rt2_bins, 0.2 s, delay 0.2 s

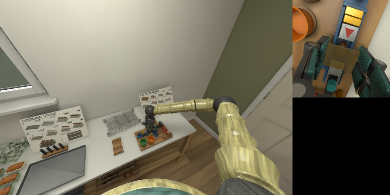R 661 -221 84, -1 1 -100, 99 11 0, 51. Base. Camera 133 -27 864, 77 -24 -60, -30 -95 0

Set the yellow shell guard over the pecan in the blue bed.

0 128 127 127 128 128 128 151 128 128 128
